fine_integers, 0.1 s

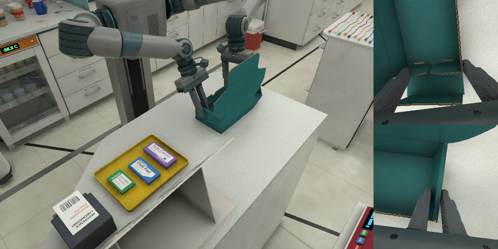R 642 -102 55, 42 8 -90, 9 -100 -5, 19. L 633 101 73, 16 -2 -99, -98 -8 -16, 101. Base. Camera 1212 -675 718, -57 48 -67, 66 75 -2
64204,-10200,5485,-29993,-1138,-6704,1861,63299,10098,7299,-22335,20590,-1987,10114,0,0,0

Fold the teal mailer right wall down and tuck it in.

64313,-10560,4640,-30447,-1325,-6834,971,63246,10364,6202,-22566,20641,-1614,9910,11,-3,-3
